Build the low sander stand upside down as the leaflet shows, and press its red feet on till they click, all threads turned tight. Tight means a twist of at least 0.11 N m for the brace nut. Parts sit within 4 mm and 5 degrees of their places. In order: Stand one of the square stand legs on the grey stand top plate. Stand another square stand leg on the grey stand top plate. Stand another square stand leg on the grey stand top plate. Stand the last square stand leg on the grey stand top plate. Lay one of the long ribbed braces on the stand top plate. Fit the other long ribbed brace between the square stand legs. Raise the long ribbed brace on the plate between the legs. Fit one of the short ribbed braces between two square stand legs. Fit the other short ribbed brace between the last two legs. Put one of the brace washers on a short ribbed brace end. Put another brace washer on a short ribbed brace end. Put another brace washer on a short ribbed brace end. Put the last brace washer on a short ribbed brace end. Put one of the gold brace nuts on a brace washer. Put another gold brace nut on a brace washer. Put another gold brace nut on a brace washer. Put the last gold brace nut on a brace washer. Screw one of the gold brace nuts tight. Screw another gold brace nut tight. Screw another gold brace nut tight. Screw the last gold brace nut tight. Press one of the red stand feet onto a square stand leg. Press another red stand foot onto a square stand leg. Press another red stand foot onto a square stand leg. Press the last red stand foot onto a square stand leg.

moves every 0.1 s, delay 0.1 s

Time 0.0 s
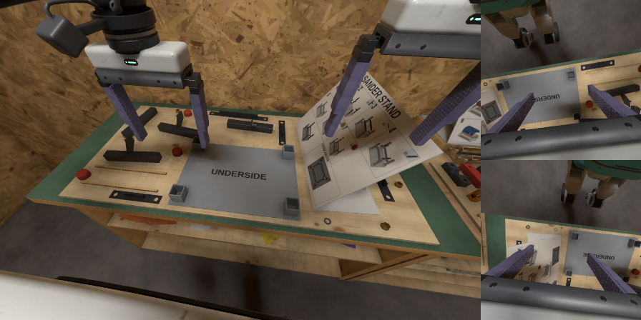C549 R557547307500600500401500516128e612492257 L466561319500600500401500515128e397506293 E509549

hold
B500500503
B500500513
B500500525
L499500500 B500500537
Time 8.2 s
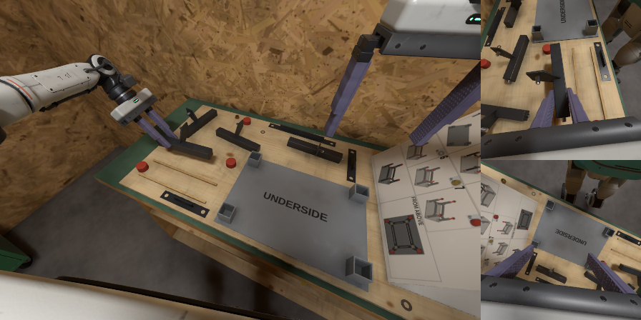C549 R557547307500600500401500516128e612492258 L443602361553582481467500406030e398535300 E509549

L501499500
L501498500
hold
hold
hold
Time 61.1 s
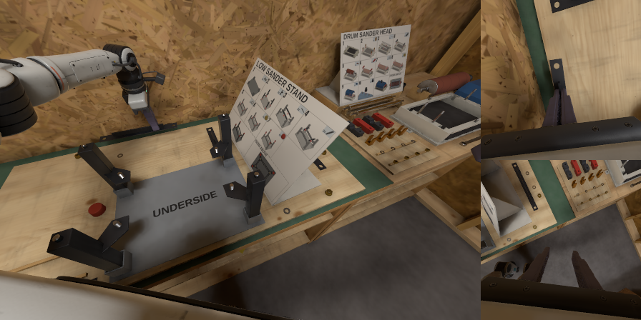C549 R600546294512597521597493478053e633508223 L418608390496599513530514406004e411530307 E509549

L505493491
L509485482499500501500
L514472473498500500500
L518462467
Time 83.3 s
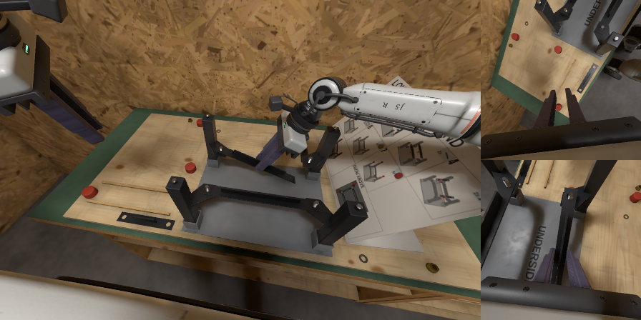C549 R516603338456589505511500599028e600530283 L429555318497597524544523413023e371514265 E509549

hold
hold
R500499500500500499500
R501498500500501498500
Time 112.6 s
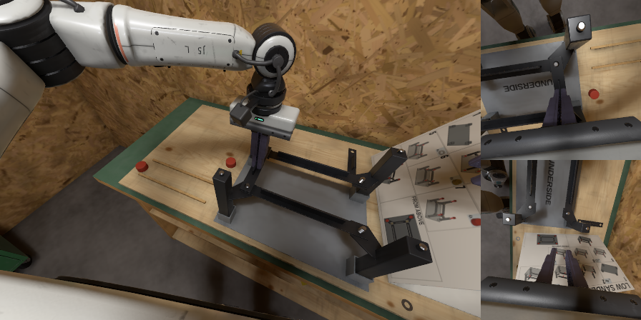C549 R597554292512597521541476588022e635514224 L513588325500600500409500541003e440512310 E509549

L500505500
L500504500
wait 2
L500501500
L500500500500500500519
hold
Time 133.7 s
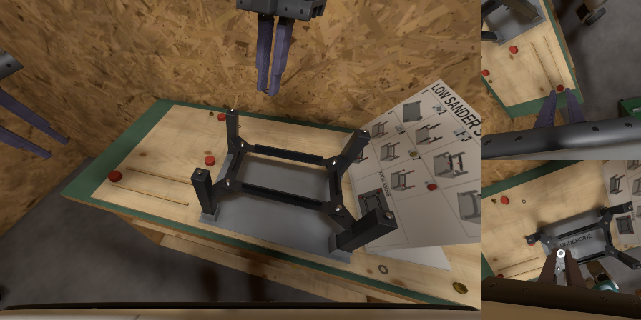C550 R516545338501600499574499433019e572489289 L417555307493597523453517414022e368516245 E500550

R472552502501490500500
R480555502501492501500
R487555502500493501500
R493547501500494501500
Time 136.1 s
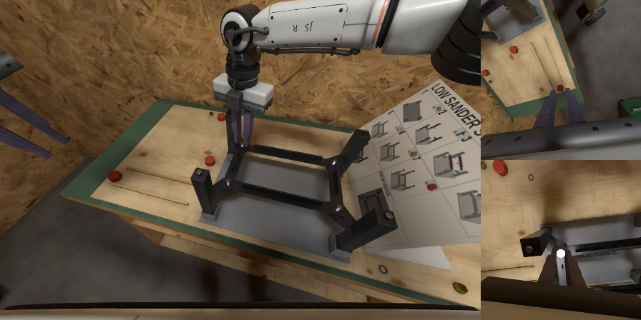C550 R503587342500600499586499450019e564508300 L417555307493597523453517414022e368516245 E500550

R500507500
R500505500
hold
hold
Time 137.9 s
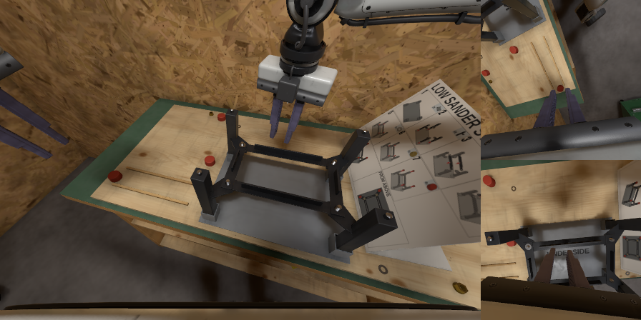C550 R530572332502600507587502451027e592497288 L417555307493597523453517414022e368516245 E500550

R552477480504499497500
R552478481504499497500
R552478481504498498500e539504459
R552477480504498498500
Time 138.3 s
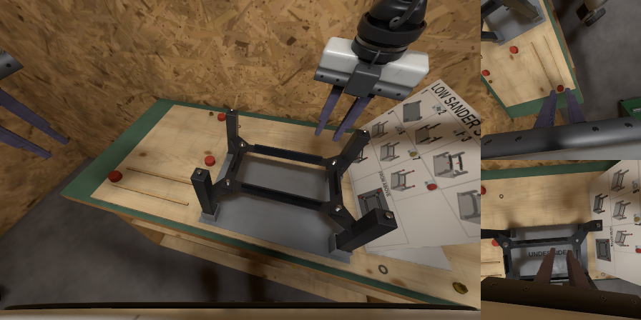C550 R553562323504599514589503454027e613496272 L417555307493597523453517414022e368516245 E500550

R552477479503499497500
R552477480503499497500
R550478481503499498500
R542482484502499498500
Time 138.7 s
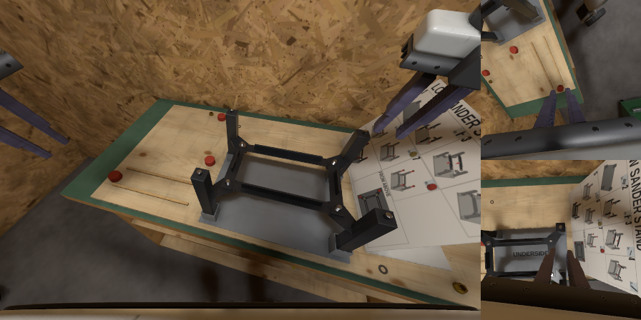C550 R575552314506598521590504456027e628503253 L417555307493597523453517414022e368516245 E500550

R532486488
R517492494
hold
hold
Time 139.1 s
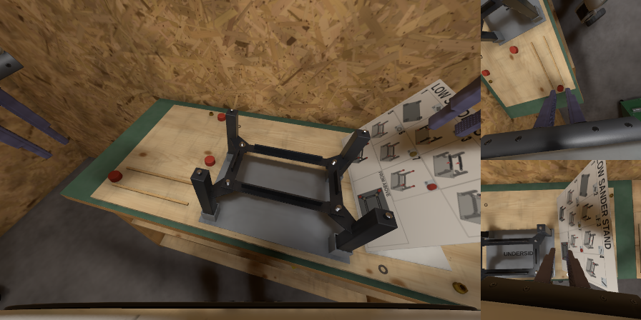C550 R589546309507597523590504457027e633510244 L416555307493597523453517414022e367516245 E500550

hold
hold
hold
B500500495
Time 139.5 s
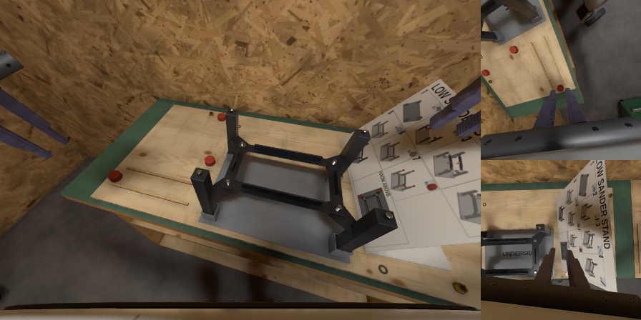C550 R589546309507597523590503457027e633509244 L416555307493597523453517414022e367516245 E500550

B500500482
R501500500 B500500465
B500500450
R502500499 L501500501 B500500442
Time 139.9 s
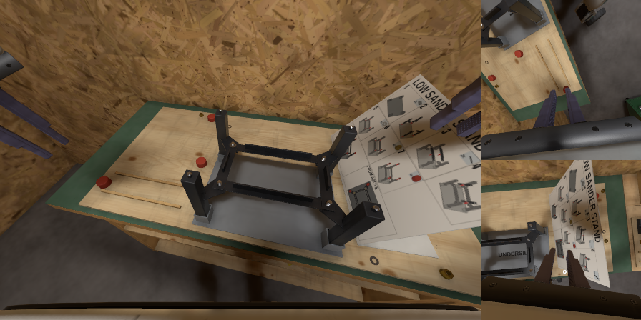C550 R589546309508597523590503457027e633509247 L417555307493597523453517414022e367516243 E500550

L501500501 B500500442
B500500450
B500500463
R499500500 B500500480
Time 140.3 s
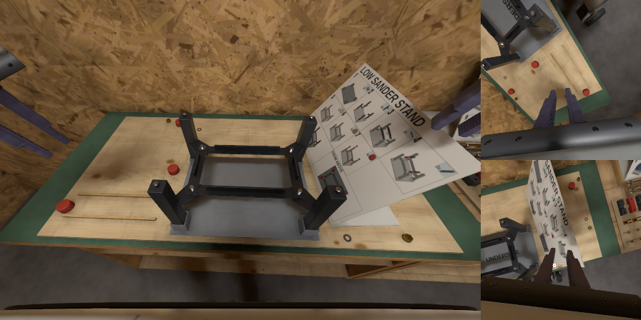C550 R589546308507597523590503457027e633510246 L417555307493597523453517414022e367516244 E500550

R499500501 L499500499
R498500501
hold
hold
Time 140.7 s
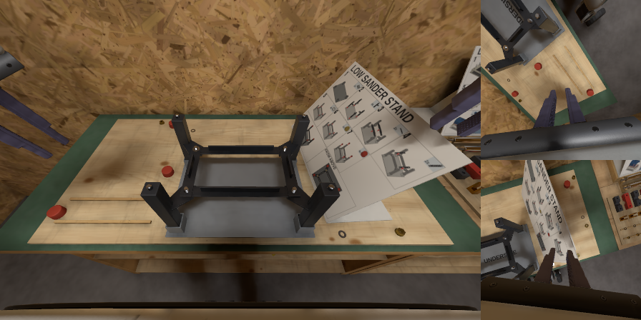C550 R589546309507597523590503457027e633509244 L417555307493597523453517414022e368516246 E500550

hold
L505507513501495499511
L510515527501490497500
L514520539502485496500
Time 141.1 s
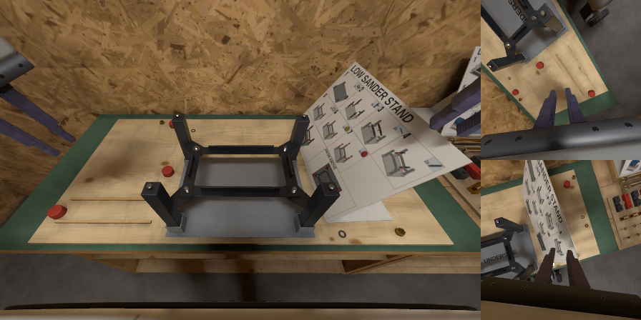C550 R589546309508597523590503457027e633509245 L418556309493597524455518412022e368515247 E500550

L517522545503481495500
L518522548504478493500e517491532
L518521549504475492500e519492532
L518520550504474492500e521495533
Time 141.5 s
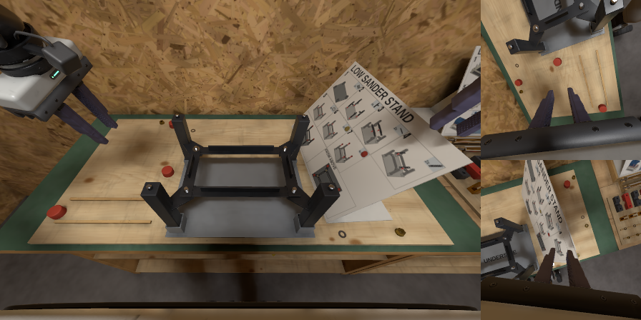C550 R589546309508597523590503457027e633509244 L425566328494597525483523404033e374511260 E500550

L519519550505473492500e523498533
L519519550505472491500e525501533
L519520550505471490500e527503532
L519521550505470489500e528507531
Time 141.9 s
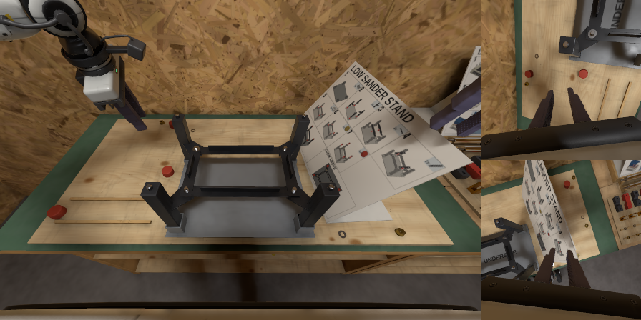C550 R589546309508597523590503457027e633509245 L434576352496596528531528409033e385510276 E500550

L518521549505469489500
L518522549505468488500
L518524548505468488500
L517527547504468488500
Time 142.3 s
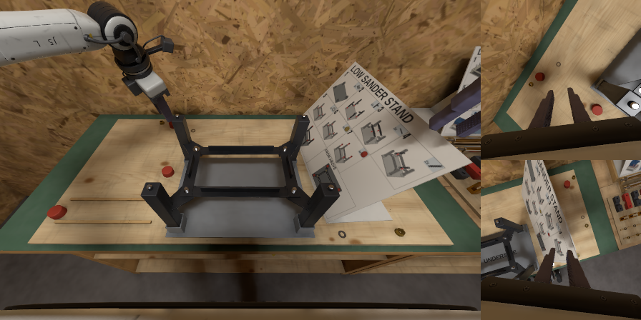C550 R589546309508597523590503457027e633509244 L441584371497595531569524432033e399515289 E500550

L517530545504468487500
L515536540505468487500
L512539535504470488500
L509536524503477490500
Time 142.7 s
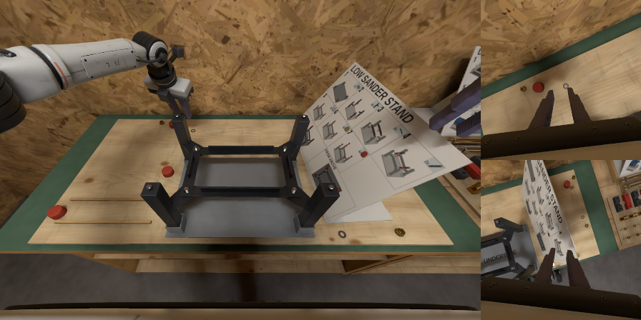C550 R589546309508597523590503457027e633509244 L449601392499594535598508480033e416526300 E500550

L505529514503485493500
L501516507502492497500
hold
hold
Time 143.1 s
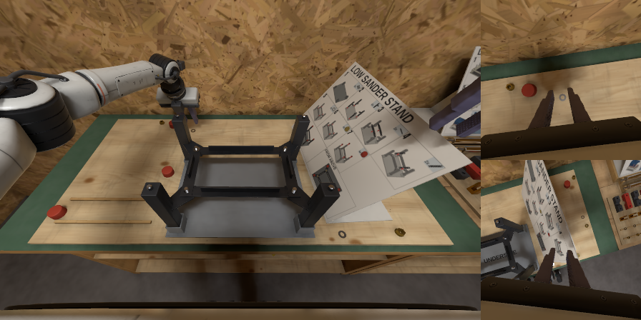C550 R589546309508597523590503457027e633509244 L451611397500593537600500500033e426535303 E500550

hold
L500508499
L500515499
L500517499
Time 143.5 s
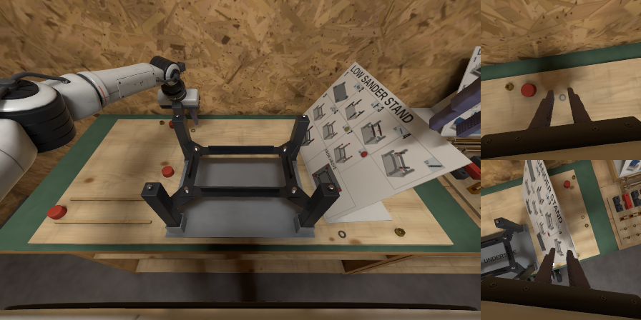C550 R589546309507597523590503457027e633509244 L451612397500593537600500500033e426535303 E500550

L500515500501500500500
L501513500
L500510500
L500505500
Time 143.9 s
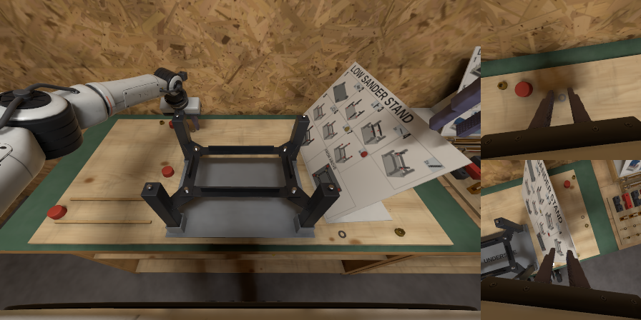C550 R589546309507597523590503457027e633509244 L451619397500593538600500500033e427539303 E500550

L500503500500500500483
hold
hold
hold
hold
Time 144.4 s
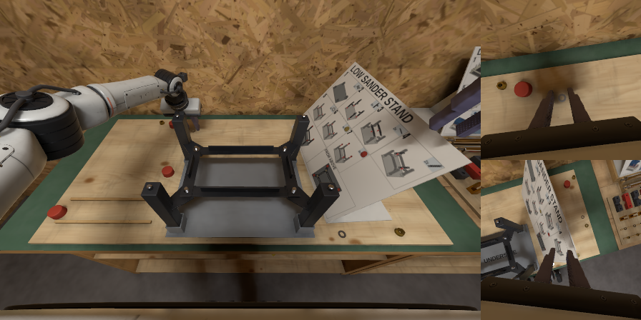C550 R589546309507597523590503457027e633509245 L451620397500592538600500500033e427540303 E500550

hold
L500501500
L501495500
L501486500
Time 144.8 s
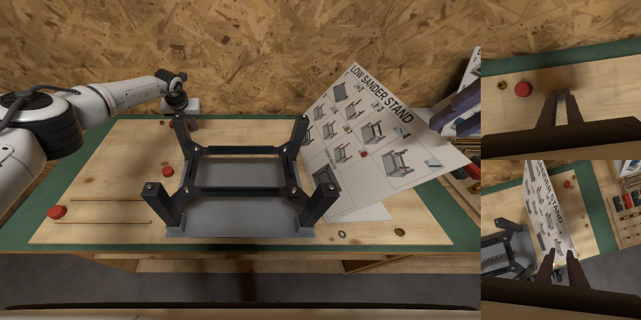C550 R589546309507597523590503457027e633509244 L451619397500592538600500500018e427540303 E500550

L500476500
L499474500
L500484500
L500495500
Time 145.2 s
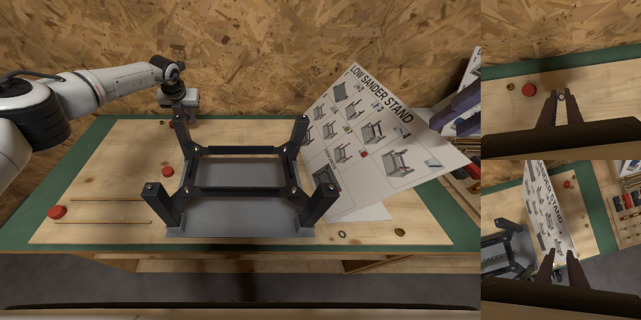C550 R589546309507597523590503457027e633509245 L451610397500592538600500500018e425535303 E500550

hold
L500500500
L500498499499501500500
L501485497499504501500
L501470495498508502500
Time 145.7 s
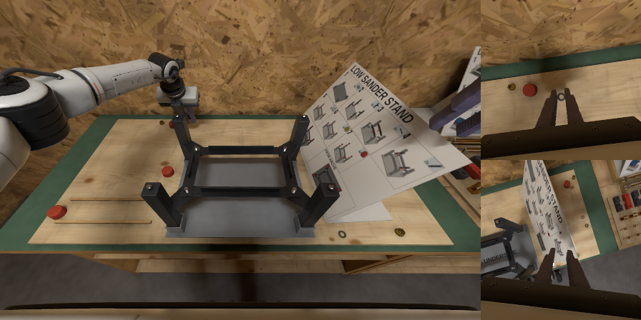C550 R589546309507597523590503457027e633509244 L451609397500593538600500499018e425534302 E500550

L502458488496513502500
L504452480495517503500
L504451474495520503500
L505454469495521503500e482470489
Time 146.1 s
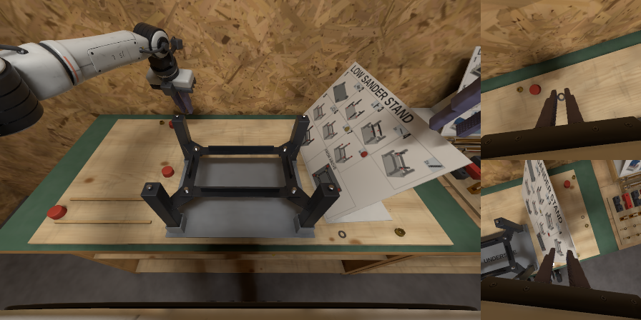C550 R589546309507597523590503457027e633509244 L452595393503594534599503484018e420524301 E500550

L506457464495522503500e482472488
L507460460495524502500
L508463458495525501500
L508465455495525501500
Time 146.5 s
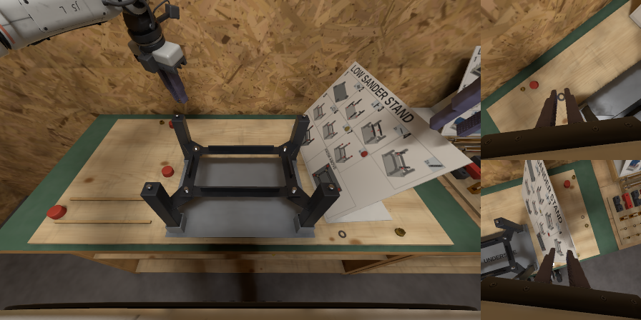C550 R589546309507597523590503457027e633509244 L455572376509596525585505448018e410513295 E500550

L509468452495527501500
L509472450495528500500
L509476448495529499500
L509480446496530498500
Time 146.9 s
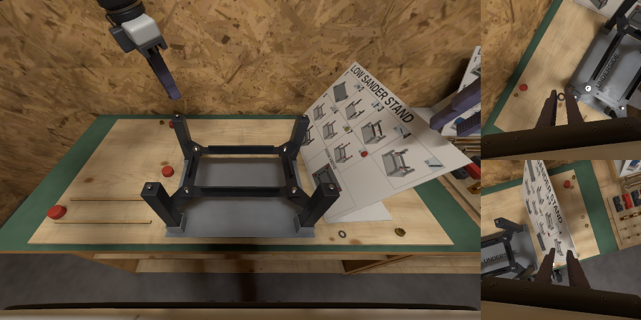C550 R589546309507597523590503457027e633509245 L458558356516598514558502418018e402507289 E500550

L510486445496531497500
L510493443496532496500
L510503443497533494500e481507487
L510513445498533493500
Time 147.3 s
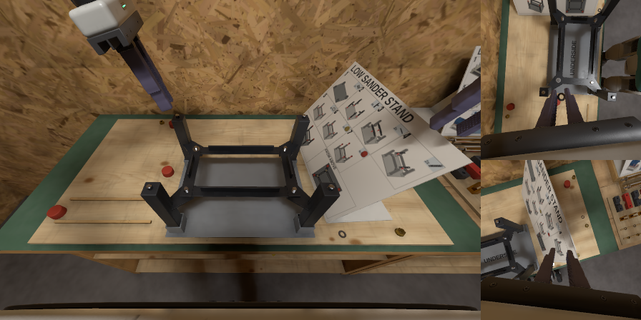C550 R589546309507597523590503457027e633509244 L462551332523597501514497401018e394508283 E500550

L509526452498530493500
L508538460499527493500
L506547471499522493500
L503550481499517494500
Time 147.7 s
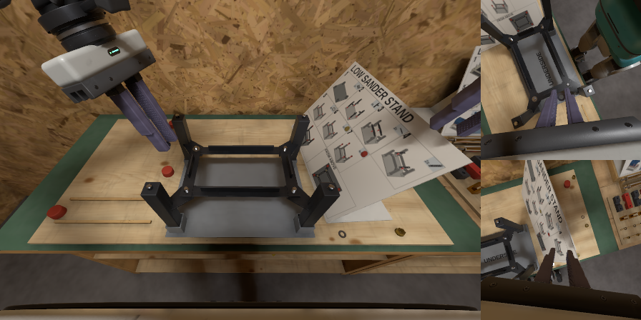C550 R589546309507597523590503457027e633509245 L466559312529595489473497404018e386515278 E500550

L502544490499512496500
L501533496500507498500
L501517499500503499500
L500505500
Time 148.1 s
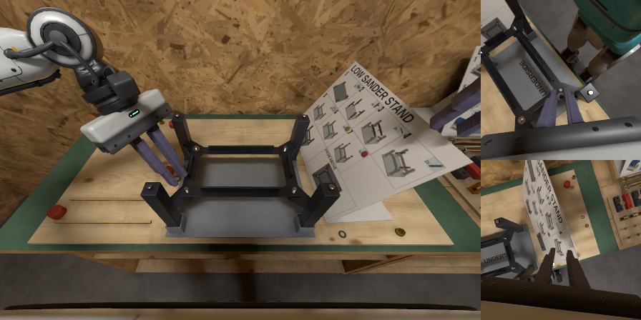C550 R589546309507597523590503457027e633509244 L467581305532593481450500413018e383526277 E500550

L500500500
hold
L501500500
L504502499e501497501
L507505497
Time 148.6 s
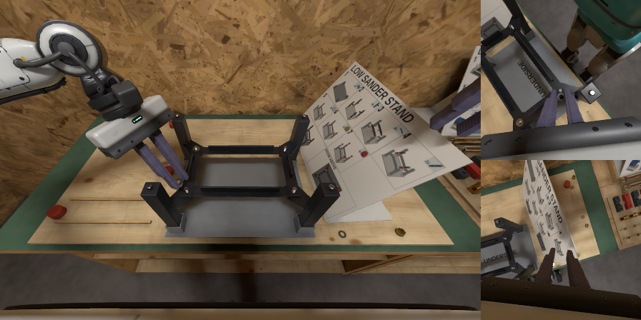C550 R589546309507597523590503457027e633509244 L468582305532593481450500414018e383526277 E500550

L508506495
L508506495
L505505498
L501503500
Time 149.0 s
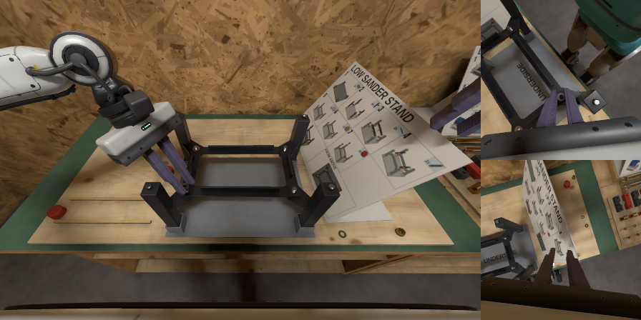C550 R589546309507597523590503457027e633509245 L471585303532593481449499414018e384526279 E500550

L500503500
L500505500
L500507500
L500507500
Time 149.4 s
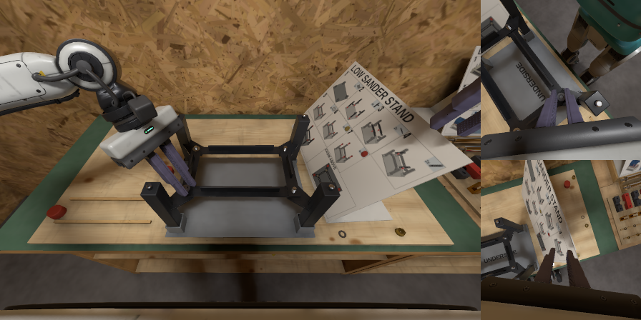C550 R589546309507597523590503457027e633509245 L471586303532593481450499414018e384527279 E500550

L500504500
hold
hold
L500500500500500500509
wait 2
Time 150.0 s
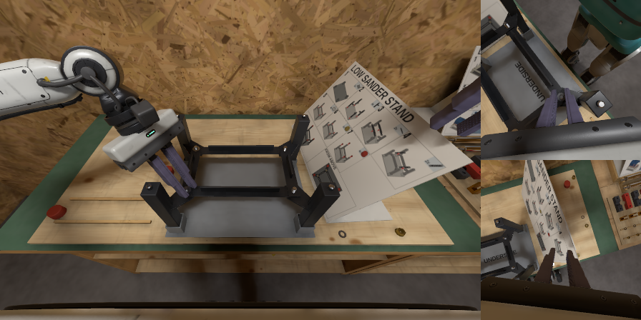C550 R589546309507597523590503457027e633509245 L471588303532593481450499414018e384528279 E500550

hold
R504494503499502501506 L500495500
R510483508498506502500 L499486500
R521486515497509503500 L498473501501500501500
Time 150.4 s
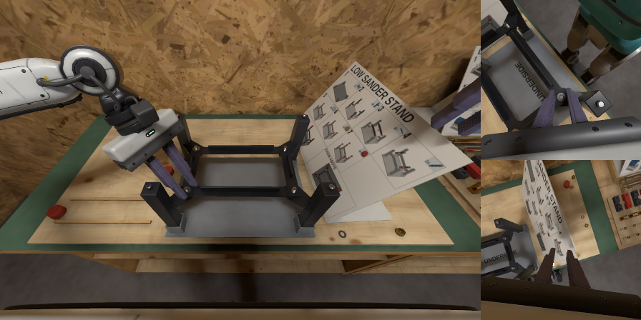C550 R590545309507597522590503456027e633509245 L471587303532593480449499414027e384527279 E500550

R532502523496512504500 L497458502502499502500
R538519527496514504500 L495449503502499503500e502475498
R537529527496513503500 L490448503502498504500e503473497
R534535525497511502500 L483452504504496505500e501477494
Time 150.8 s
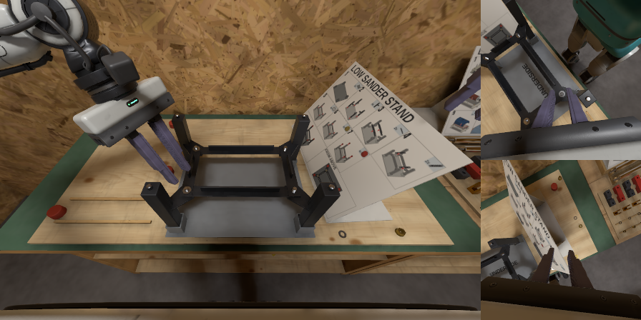C550 R602545318504599515580506441033e632509248 L469570304530594483451501413027e385520278 E500550

R532539524497511502500 L474457505506495507500e497479489
R530541522497510502500 L463469505508493510500
R527543521498509501500 L452486505510492512500
R525546519498509501500 L446501504511492512500
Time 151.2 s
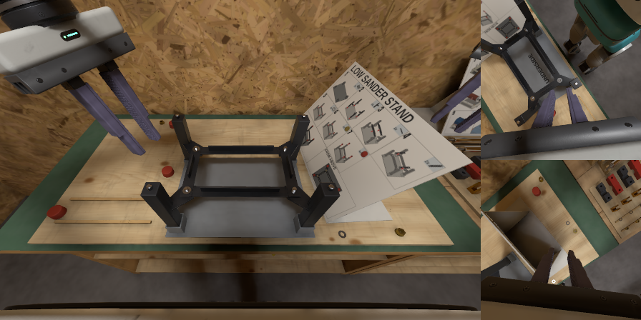C550 R617562329502600508569505428033e632513252 L458552306521598495458504410027e383511273 E500550

R522547517498508501500e496506513 L445511503511492511500
R520549516498508501500 L446514502511492510500
R518550515498508500500 L446513501510492510500
R515553512499506500500 L452507499508493509500
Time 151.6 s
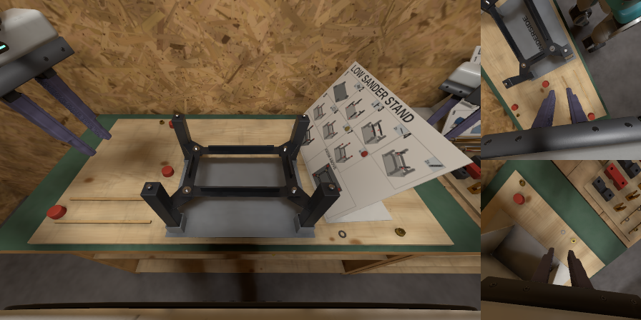C550 R626579335501600504560503420033e630516259 L437554307506599511467512406027e373515260 E500550

R512554510499505501500 L463499498506495506500
R508549507499505501500 L477494498504498504500
R504539504500504500500 L490497500
R501525502 L498500500
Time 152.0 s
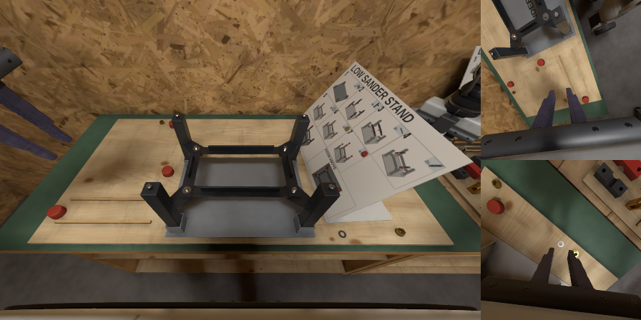C550 R633603340500600500552500415033e627523267 L418555307494597523474521406027e368521249 E500550

R500510500
R500501500500500500500
hold
L500500500
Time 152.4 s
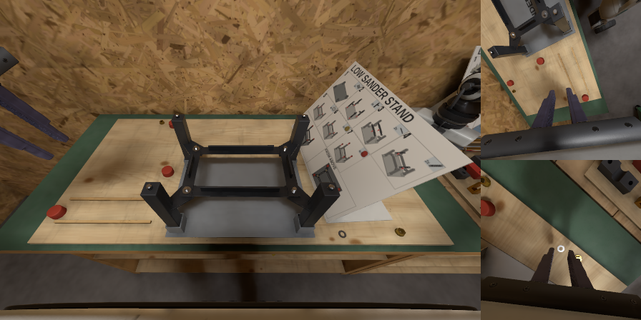C550 R633612341500600500550500413033e627526268 L416555307493597523473521406027e367521249 E500550

R500505500
R500512500
R500516500
R500515500
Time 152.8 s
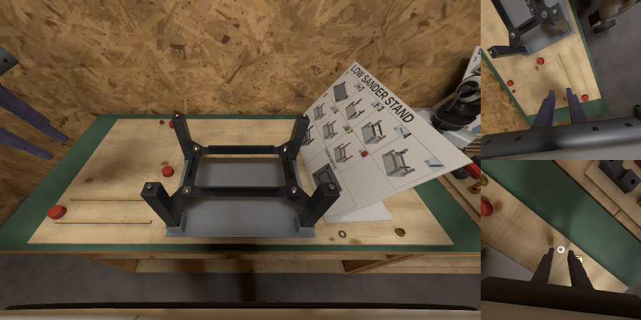C550 R633614341500600500550500413033e626527268 L416555307493597523473521406027e368521249 E500550

R500513500
R499511500
R500508500
R500504501
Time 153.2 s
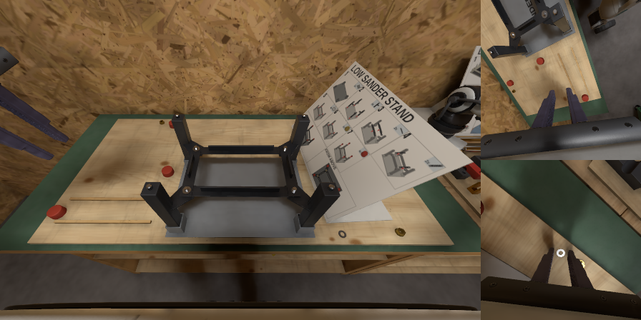C550 R633620340500600500550500413033e626529270 L416555307493597523473521406027e367521249 E500550

hold
hold
R501503500500500500483
hold
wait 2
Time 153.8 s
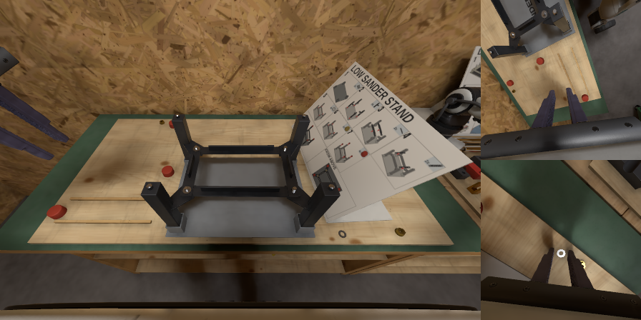C550 R633620341500600500550500413033e626529270 L417555307493597523473521406027e368521249 E500550

hold
hold
R501499499
R501491499500501500497
R500481500
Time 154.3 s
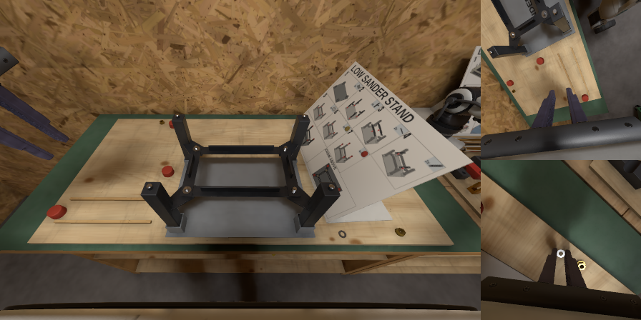C550 R633620341500600500550500413018e626529270 L416555307493597523473521406027e368521249 E500550

R499474500500500500500e501487498
R500478500
R500489500
hold
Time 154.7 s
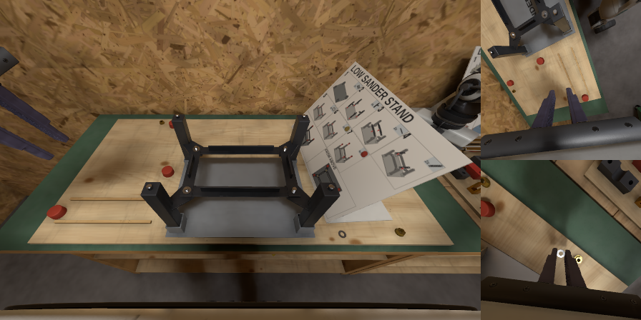C550 R633611341500600500549500413018e627525268 L417555307493597523473521406027e368521249 E500550

hold
hold
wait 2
R500501501
hold
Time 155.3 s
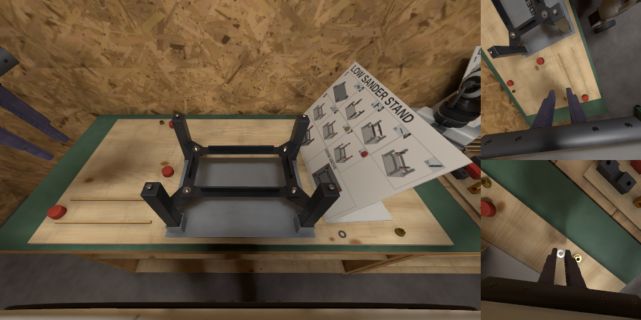C550 R633611341500600500549500413018e626525268 L416555307493597523473521406027e367521249 E500550

hold
hold
R499483500500499500500
R498465500500498500500
R495452499500496500500
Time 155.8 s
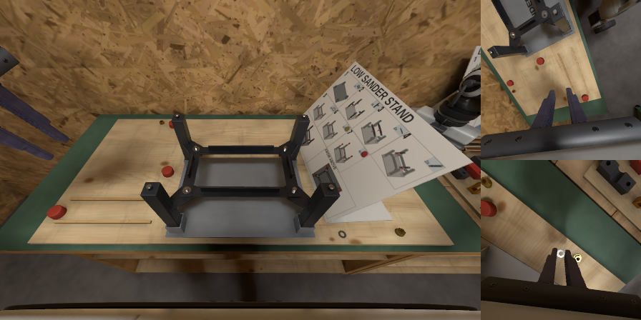C550 R633608341500600500550500413018e626524268 L416555307493597523473521406027e367521249 E500550

R493446498500495500500
R489443499500495500500
R484444499499494500500
R480445499499493500500e492477502
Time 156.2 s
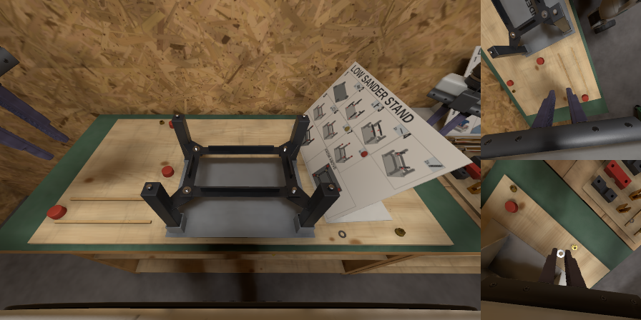C550 R630585340500600501556501417018e627517265 L416555307493597523473521406027e367521249 E500550

R476447498499492500500
R470450497500491500500
R465454497500490500500
R460458497499489500500
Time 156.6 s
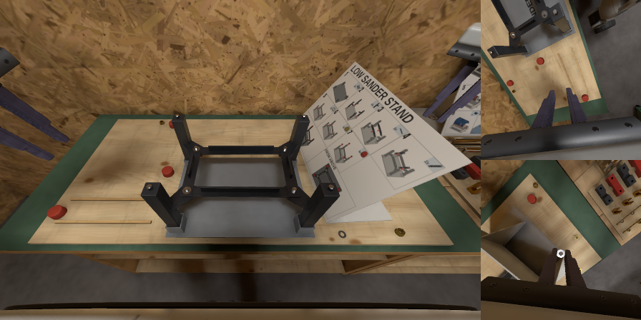C550 R619561340500600501566500424018e623507266 L416555307493597523473521406027e367521249 E500550

R456462498499488500500
R452468497500487500500
R448474496500487500500e482482508
R445482496499486501500e480483510
